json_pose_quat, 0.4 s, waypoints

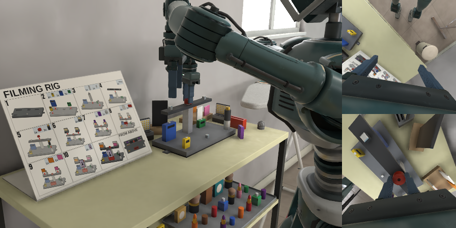R 424 -502 169, 0 0 -100, 56 -83 0, 32. L 416 -12 324, 0 0 -100, 0 100 0, 110. Base. Camera 296 927 534, 13 -95 -29, -99 -14 1
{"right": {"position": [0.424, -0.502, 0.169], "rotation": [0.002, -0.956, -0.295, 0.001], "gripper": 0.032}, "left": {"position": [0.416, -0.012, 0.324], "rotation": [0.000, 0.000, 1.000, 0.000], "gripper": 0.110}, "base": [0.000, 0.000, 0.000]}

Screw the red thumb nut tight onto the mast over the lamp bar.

{"right": {"position": [0.424, -0.502, 0.165], "rotation": [0.002, -0.986, 0.166, 0.000], "gripper": 0.024}, "left": {"position": [0.416, -0.012, 0.323]}}
